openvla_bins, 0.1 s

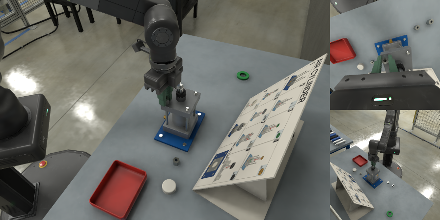R 1 -33 691, 4 65 76, 58 -63 51, 18. Base. Camera 660, -4 -65 -76

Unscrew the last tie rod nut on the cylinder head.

128 128 128 128 122 121 77 128 128 128
